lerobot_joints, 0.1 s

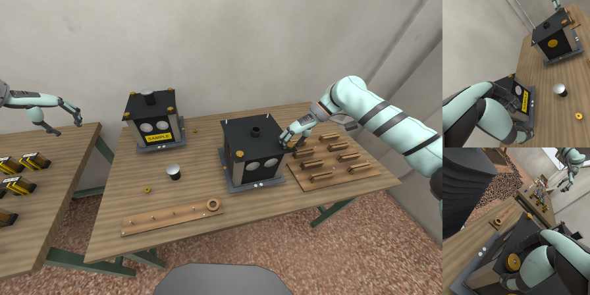R joints 63 58 -44 80 143 -102 -37, 513 -225 997, 0 0 -100, -16 99 0, 33, tips 13 16 104, 17 62 106, 4 62 105. L joints 64 112 -56 104 144 -64 -11, 438 424 1122, 0 0 -100, -82 57 0, 36, tips 13 -15 105, 18 -63 106, 3 -64 105. Torso joints 269. Base. Head 2 42. Camera 128 4 1395, 67 2 -74, 3 -100 0
{"right_j1.pos": 63.3, "right_j2.pos": 58.1, "right_j3.pos": -44.5, "right_j4.pos": 79.9, "right_j5.pos": 143.0, "right_j6.pos": -101.8, "right_j7.pos": -36.8, "right_grip.pos": 40, "right_thumb_x.pos": 12.6, "right_thumb_y.pos": 16.5, "right_thumb_z.pos": 104.3, "right_index_x.pos": 17.3, "right_index_y.pos": 61.8, "right_index_z.pos": 105.7, "right_middle_x.pos": 3.6, "right_middle_y.pos": 61.6, "right_middle_z.pos": 105.2, "left_j1.pos": 64.0, "left_j2.pos": 111.6, "left_j3.pos": -55.6, "left_j4.pos": 103.8, "left_j5.pos": 143.6, "left_j6.pos": -64.5, "left_j7.pos": -10.6, "left_grip.pos": 44, "left_thumb_x.pos": 13.1, "left_thumb_y.pos": -15.2, "left_thumb_z.pos": 104.7, "left_index_x.pos": 17.8, "left_index_y.pos": -63.3, "left_index_z.pos": 105.7, "left_middle_x.pos": 3.1, "left_middle_y.pos": -63.5, "left_middle_z.pos": 105.0, "t1.pos": 268.7, "forward.pos": 0.0, "left.pos": 0.0, "turn_left.pos": 0.0, "pan.pos": 1.9, "tilt.pos": 41.8}

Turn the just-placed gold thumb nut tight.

{"right_j1.pos": 64.8, "right_j2.pos": 56.5, "right_j3.pos": -44.9, "right_j4.pos": 75.4, "right_j5.pos": 143.6, "right_j6.pos": -103.7, "right_j7.pos": -38.0, "right_grip.pos": 40, "right_thumb_x.pos": 12.8, "right_thumb_y.pos": 16.0, "right_thumb_z.pos": 104.3, "right_index_x.pos": 17.3, "right_index_y.pos": 61.6, "right_index_z.pos": 105.7, "right_middle_x.pos": 3.7, "right_middle_y.pos": 61.5, "right_middle_z.pos": 105.3, "left_j1.pos": 64.0, "left_j2.pos": 111.3, "left_j3.pos": -55.6, "left_j4.pos": 103.6, "left_j5.pos": 143.5, "left_j6.pos": -64.6, "left_j7.pos": -10.4, "left_grip.pos": 45, "left_thumb_x.pos": 13.2, "left_thumb_y.pos": -15.2, "left_thumb_z.pos": 104.7, "left_index_x.pos": 17.8, "left_index_y.pos": -63.4, "left_index_z.pos": 105.7, "left_middle_x.pos": 3.0, "left_middle_y.pos": -63.9, "left_middle_z.pos": 105.0, "t1.pos": 268.7, "forward.pos": -0.3, "left.pos": 0.0, "turn_left.pos": 0.0, "pan.pos": 2.0, "tilt.pos": 41.8}
